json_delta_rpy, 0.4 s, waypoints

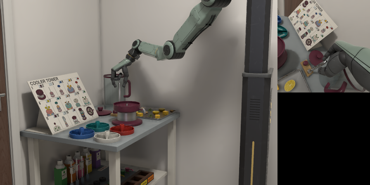R 713 -317 184, 0 0 -100, 92 38 0, 18, tips 19 30 149, 20 82 150, 8 52 90, -13 48 80. Camera -238 1842 548, 35 -92 -17, -93 -36 -1

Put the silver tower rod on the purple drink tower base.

{"arm": {"position": {"x": -0.1, "y": 0.2, "z": 0.1}, "rotation": {"roll": 0.2, "pitch": 0.1, "yaw": -0.2}, "grip": 0.04, "thumb": {"thumb_x": 0.1, "thumb_y": 10.7, "thumb_z": 0.0}, "index": {"index_x": 1.1, "index_y": -9.5, "index_z": 0.1}, "middle": {"middle_x": -0.1, "middle_y": -0.1, "middle_z": -0.8}, "ring": {"ring_x": 0.0, "ring_y": 0.0, "ring_z": -0.8}}}
